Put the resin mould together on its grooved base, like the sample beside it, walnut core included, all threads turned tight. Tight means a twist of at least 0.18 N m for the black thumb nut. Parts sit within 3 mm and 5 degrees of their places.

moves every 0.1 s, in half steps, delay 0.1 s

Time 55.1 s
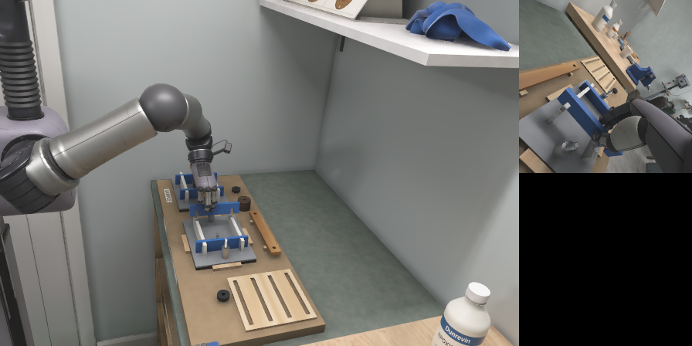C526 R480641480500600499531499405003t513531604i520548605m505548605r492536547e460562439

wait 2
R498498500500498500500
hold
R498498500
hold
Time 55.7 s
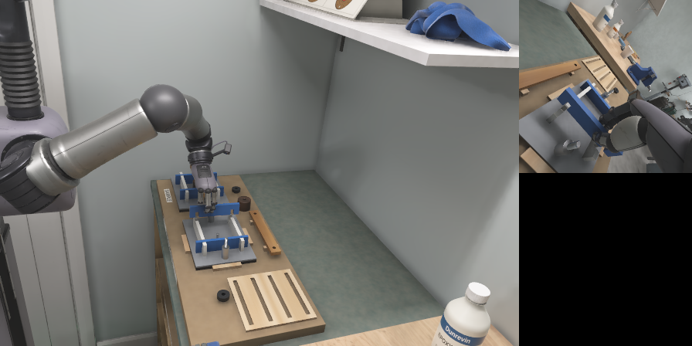C526 R480642480500600499531499405003t513531604i520548605m505548605r492536547e460562438

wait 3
R500500498
hold
hold
R498498500
hold
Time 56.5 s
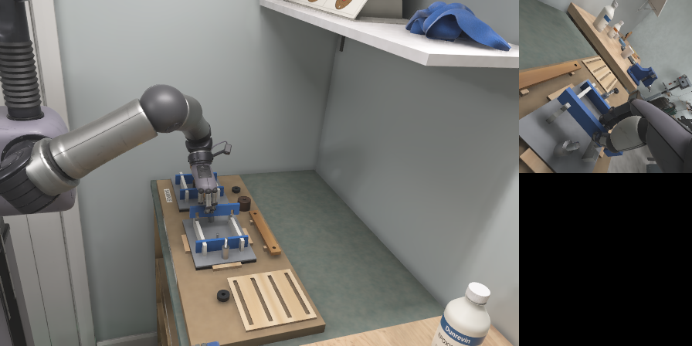C526 R480642479500600499531499405003t513531604i520548605m505548605r492536547e460562438

hold
R496504500500500498500
R496512500502500496500
R496518500
R498522500
R498522500
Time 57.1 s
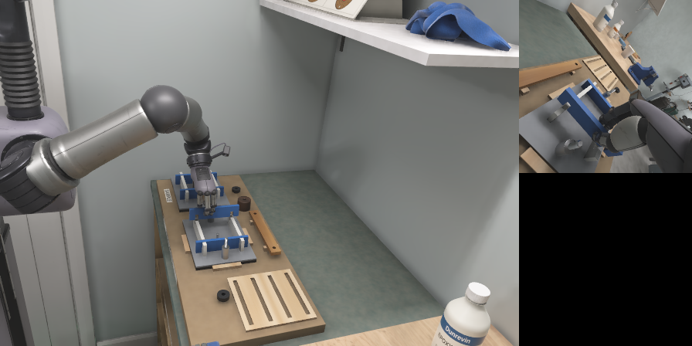C526 R479644479502600499531499405003t513531604i520548605m505548605r492536547e460563439

R498524500
R498520500
R498518500
hold
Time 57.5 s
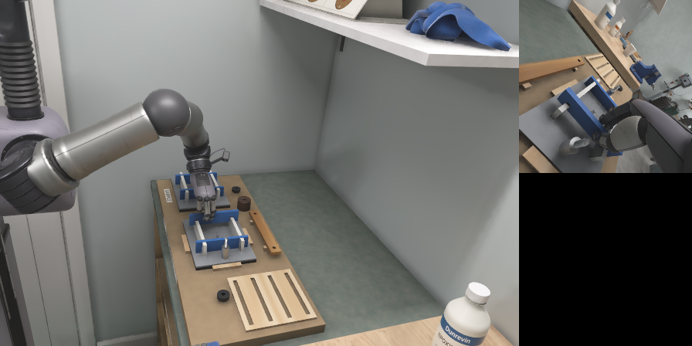C526 R479648479502600499531499405003t513531604i520548605m505548605r492536547e461565440

R498506502
hold
hold
hold
hold
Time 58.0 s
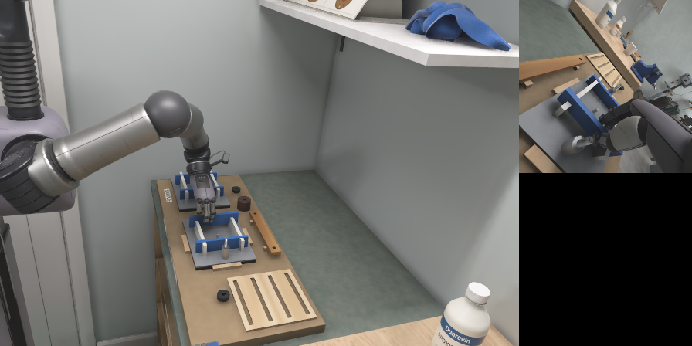C526 R479649479502600499531499405003t513531604i520548605m505548605r492536547e461566440

hold
R498504500
R498512500
R500516500
R500516500t500508497i499496498m500496498
Rt500503499i500498499m500499499
